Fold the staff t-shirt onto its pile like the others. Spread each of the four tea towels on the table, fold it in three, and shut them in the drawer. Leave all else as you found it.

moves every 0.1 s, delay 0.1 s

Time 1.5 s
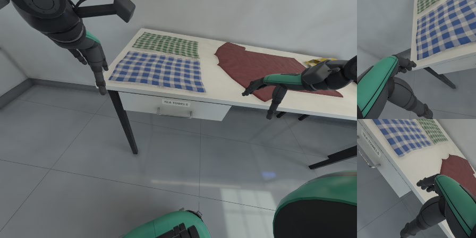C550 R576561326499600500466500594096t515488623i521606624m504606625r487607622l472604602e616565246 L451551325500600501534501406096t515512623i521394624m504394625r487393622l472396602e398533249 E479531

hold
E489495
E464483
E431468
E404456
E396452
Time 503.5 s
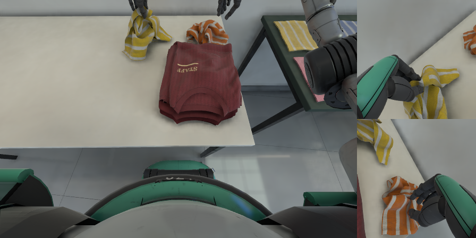C566 R545569398490599511432485572023t513526624i523566627m503564626r488567622l472566609e577540296 L464565397502598520491520402000t515462625i520448626m502451626r487453622l472451610e413513293 E500554

R508529493494493494500l500504500
R505530494495494495500i499499499r500501500l500502500
R504531495496496496500
R502531497
R502528498499500498500t501501501i500499500m501500500
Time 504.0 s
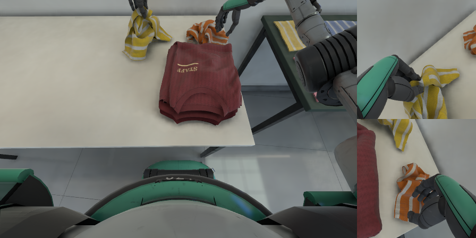C566 R549586394498600501424498565031t514523624i521570626m503569626r488569622l472572609e571540297 L464565397502598520491520402000t515462625i520448626m502451626r487453622l472451610e413513293 E500554

R501525498
R501519499499500499500
R501512500
R500504501
L500499499
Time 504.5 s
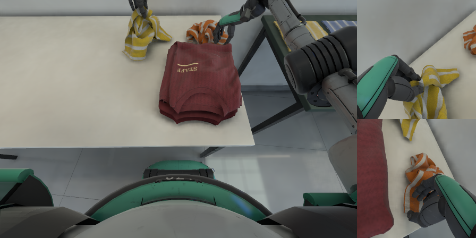C566 R549596394500600500424500565030t515524625i521569626m504569626r488570622l472572609e568541298 L464565397502598520491520402000t515462625i520448626m502451626r487453622l472451610e413513293 E500554

R500500499
hold
hold
R500500501
R499502501
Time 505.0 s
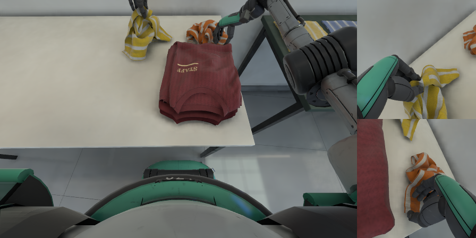C566 R549597394500600500424500565030t515524625i521569626m504569626r488570622l472572609e568541298 L464565397502598520491520402000t515462625i520448626m502451626r487453622l472452610e413513293 E500554

R498504502
R497506502
R497506502
R497506500e487491502
R499504500
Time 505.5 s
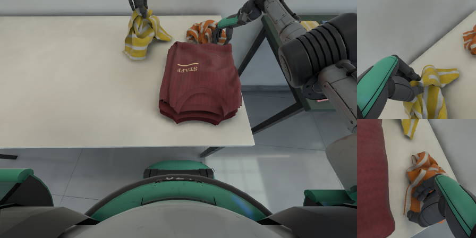C566 R548599394500600500424500565030t515524625i521569626m504569626r488570622l472572609e562537300 L464564396502598520491520402000t515462625i520448626m502451626r487453622l472452610e413513293 E500554

Re493492500
Re497498500
Re497498500
R500500500e501499498
Re500500498
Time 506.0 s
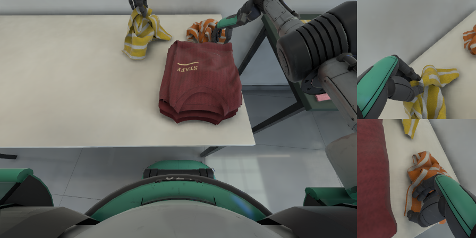C566 R548599394500600500424500565030t515525625i521569626m504569626r488570622l472572609e560534300 L464564396502598520491520402000t515462625i520448626m502451626r487453622l472451610e413513293 E500554

Re499500499
Re499500499
R500500500501500500500e500500499
R500500500e500500499
R500500499500500500500t500504500i500496500m500496500r500497500l500497500e500500501
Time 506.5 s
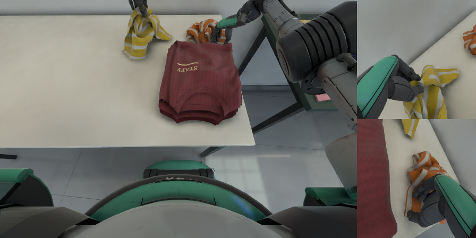C566 R548600394500600500424500565030t515524625i521569626m504569626r488570622l472572609e560535300 L464565396502598520491520402000t515462625i520448626m502451626r487453622l472451610e413513293 E500554

Rt500506500i500494500m500494500r500495500l500495500e500501502
Rt500506500i500494500r500495500l500495500
Rt500506500i500494500m500494500r500494500l500495500
R500500500t500506500i500494500m500494500r500494500l500495500
Rt500505500i500494500m500494500r500494500l500495500
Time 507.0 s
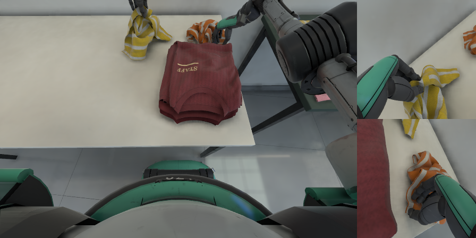C566 R548600394500600500424500565016t515531625i521562626m504562626r488563622l472565609e560535300 L464565397502598520491520402000t515462625i520448626m502451626r487453622l472451610e413513293 E500554

Rt500506499i500494499m500494499r500494500l500495500
Rt500506499i500493499m500494499r500494500l500495500
Rt500505500i500494500m500494500r500494500l500495500
Rt500504500m500495500r500494500l500495500
Rt500506499i500494499m500494499r500494500l501495500
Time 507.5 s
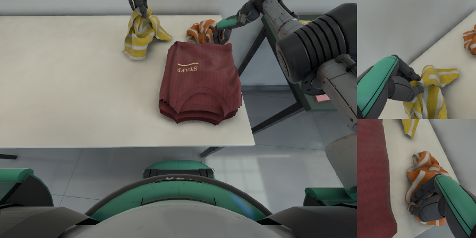C566 R548600394500600500424500565002t515537625i522554626m504554626r487553622l472557609e560535300 L464565397502598520491520402000t515462625i520448626m502451626r487453622l472451610e413513293 E500554

Rt500508499i500493498m500493499r500495499l501495500
Rt501511497i499494498m500496498l500494500
Rt503526490i498487495m500493496
Rt505538482i497481492m501489494r500499500
Rt505540480i497479490m501488494
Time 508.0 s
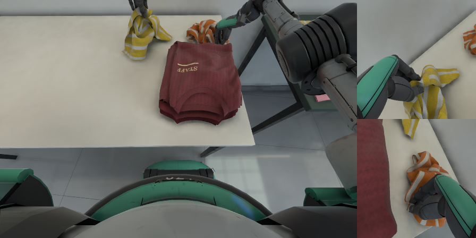C566 R548600394500600500424500565000t515537626i522551626m504552626r487547621l472550609e560535300 L464565397502598520491520402000t515462625i520448626m502451626r487453622l472452610e413513293 E500554

hold
hold
R500500500i497479490
R500499500e498498501
R500496501e495493501 L499499499501500500500
R500494502501501501500e493490502 L497498498502500500500
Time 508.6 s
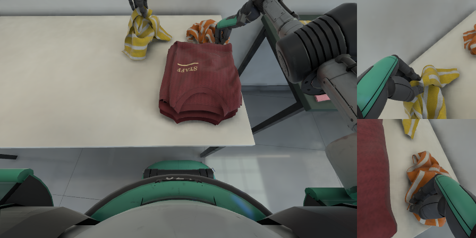C566 R548599394500600500424500565000t514538625i521551626m503551626r487547621l472549609e559534300 L464564396502598520491520402000t515462625i520448626m502451626r487453622l472451610e412513293 E500554

L493497496503500500500
L492495495504500500500
R500499499
hold
hold
